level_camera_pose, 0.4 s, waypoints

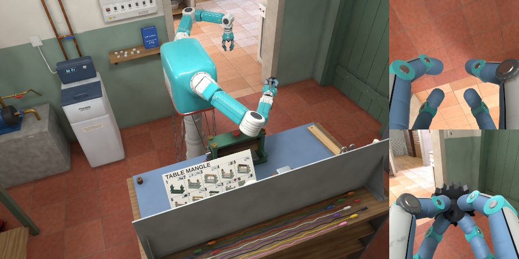R 374 998 1461, 35 -2 94, 64 73 -22, 15, tips 0 -14 122, 14 0 122, 0 14 122, -14 0 121. L 160 1030 1983, -1 100 0, -74 0 -67, 35, tips 0 24 123, 24 0 123, 0 -25 123, -24 0 123. Base. Camera 1292, -6 67 74, 100 8 0
R594750615535498594564573478015t500500500i500500500m500500500r500500500 L540757746499600500426500433035t500500500i500500500m500500500r500500500 B500500500

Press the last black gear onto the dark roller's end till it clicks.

R593749615535497594564573478000t500513492i479498487m500479488r519498489 L540757746500600500426500433036t500499500 B386499504
